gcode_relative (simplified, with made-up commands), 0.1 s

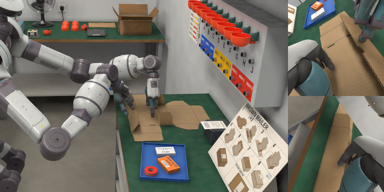R 741 -72 76, 41 -32 -86, 37 92 -16, 61, tips 22 2 153, 20 113 155, 9 55 93. L 871 28 29, -1 12 -99, -8 99 12, 60, tips 22 -3 154, 21 -112 154, 9 -54 93. Base. Camera 543 -1820 952, 14 90 -41, 99 -14 4

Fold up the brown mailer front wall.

T1 G91 G1 X7.1 Y-0.3 Z-5.4 A0.0 B0.0 C0.0 S62.9
T2 G91 G1 X0.0 Y0.0 Z0.0 A0.0 B0.0 C0.0 S63.3
